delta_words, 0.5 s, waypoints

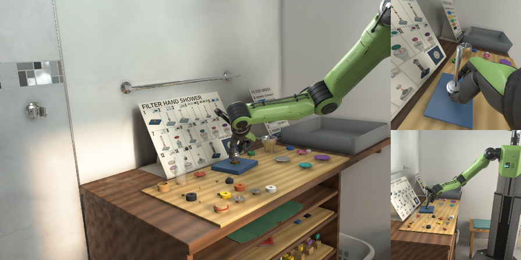R 126 360 1241, -33 89 32, 70 0 72, 21, tips 10 22 123, 16 72 126, 6 45 63, -10 42 56. Base. Camera 427, -1 21 98, 100 6 0

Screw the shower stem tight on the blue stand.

R right 1 tipnear 2 cw 12 tipright 2 close 16t513528492i503471491m500500500r500500500 B500500500
